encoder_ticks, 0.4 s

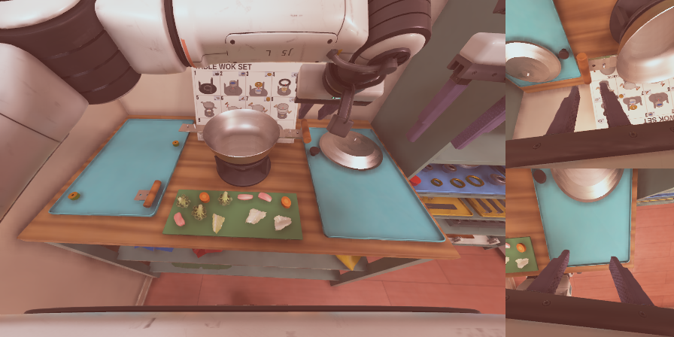R joints 117 67 -93 98 -76 110 -131, 419 -381 268, 0 0 -100, -27 -96 0, 74. L joints 109 -11 -91 78 -111 85 85, 528 -150 255, 64 -6 -77, 9 100 0, 38. Torso joints 379. Base. Head 0 50. Camera 147 -1 494, 64 0 -77, 0 -100 0
3383,2809,992,3163,1186,3303,558,74,3283,1927,1014,2933,787,3020,3015,38,379,0,0,2048,2048,2617

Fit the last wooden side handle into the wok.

3382,2810,992,3165,1186,3302,558,74,3305,2135,1023,3230,803,3058,3096,38,380,0,0,2048,2048,2617
